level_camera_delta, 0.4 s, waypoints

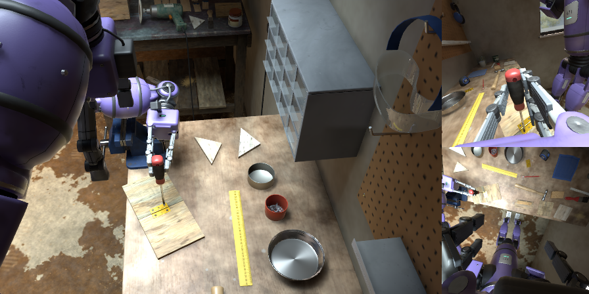R -160 418 407, 1 100 0, 12 0 -99, 128. L -165 861 746, -1 17 -99, -100 -5 0, 31. Camera 1042, 0 73 69, 100 0 0

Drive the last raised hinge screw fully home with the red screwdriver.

R501500500500500500500 L502506499503516499470
